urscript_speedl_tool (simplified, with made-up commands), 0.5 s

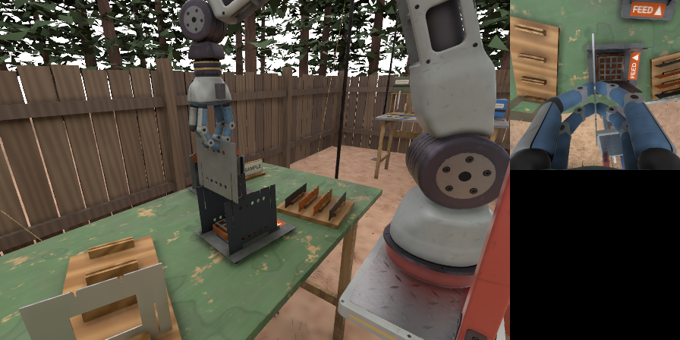R -101 131 595, 1 100 1, 75 -1 67, 0, tips 18 -5 145, 18 6 146, -18 6 145, -18 -5 145. Camera 414, -1 32 95, 100 2 0

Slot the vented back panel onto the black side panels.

speedl(in_tool([0.002, 0.000, 0.089, -0.01, 0.01, 0.00]), a=5)
rq_move(255)
set_thumb([0.000, 0.000, 0.000])
set_index([0.000, 0.000, 0.000])
set_middle([0.000, 0.000, 0.000])
set_ring([0.000, 0.000, 0.000])
